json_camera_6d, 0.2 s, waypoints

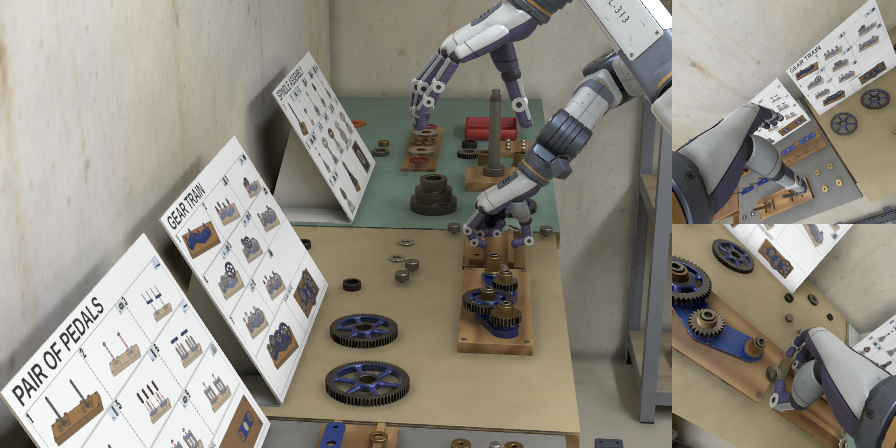R 277 44 1890, 2 94 33, -100 1 4, 26, tips 16 19 106, 16 75 107, 6 44 74, -10 40 66, -22 39 60. L 158 -123 1275, 2 94 33, 99 3 -14, 96, tips 15 12 123, 21 -106 124, 4 -106 125, -13 -107 122, -28 -104 102. Base. Camera 727, -2 -94 -33
{"right": {"position": [0.277, 0.044, 1.890], "rotation": [-0.036, 0.335, -0.941, -0.999, 0.010, 0.042], "gripper": 0.026, "thumb": [0.016, 0.019, 0.106], "index": [0.016, 0.075, 0.107], "middle": [0.006, 0.044, 0.074], "ring": [-0.010, 0.040, 0.066], "little": [-0.022, 0.039, 0.060]}, "left": {"position": [0.158, -0.123, 1.275], "rotation": [0.141, -0.331, 0.933, 0.990, 0.027, -0.140], "gripper": 0.096, "thumb": [0.015, 0.012, 0.123], "index": [0.021, -0.106, 0.124], "middle": [0.004, -0.106, 0.125], "ring": [-0.013, -0.107, 0.122], "little": [-0.028, -0.104, 0.102]}, "base": [0.000, 0.000, 0.000]}

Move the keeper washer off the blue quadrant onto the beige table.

{"right": {"position": [0.277, 0.055, 1.894], "rotation": [-0.037, 0.335, -0.941, -0.999, 0.011, 0.043], "gripper": 0.026, "thumb": [0.016, 0.018, 0.107], "index": [0.016, 0.075, 0.108], "middle": [0.006, 0.044, 0.074], "ring": [-0.010, 0.040, 0.065], "little": [-0.021, 0.039, 0.059]}, "left": {"position": [0.158, -0.123, 1.276], "rotation": [0.140, -0.331, 0.933, 0.990, 0.027, -0.139], "gripper": 0.096, "thumb": [0.015, 0.012, 0.123], "index": [0.021, -0.106, 0.124], "middle": [0.004, -0.106, 0.125], "ring": [-0.013, -0.107, 0.122], "little": [-0.028, -0.104, 0.102]}, "base": [0.000, 0.000, 0.000]}
